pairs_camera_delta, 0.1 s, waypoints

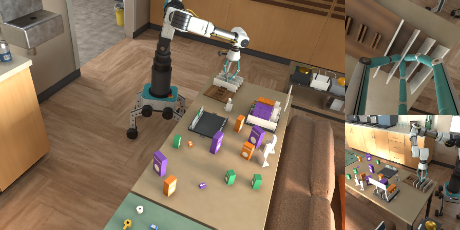R 345 -223 1798, -8 77 63, 52 -51 69, 5, tips 0 -11 200, 8 5 200, -5 4 200. Base. Camera 1781, 8 -77 -63

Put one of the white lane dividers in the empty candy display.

position x=+1 y=-11 z=-9 rotation rx=-0.2 ry=+0.6 rz=+0.2 grip=-3 thumb thumb_x=+0 thumb_y=+16 thumb_z=-7 index index_x=-20 index_y=-12 index_z=-9 middle middle_x=+17 middle_y=-10 middle_z=-10 | base forward=+0 left=+0 turn_left=+0.0
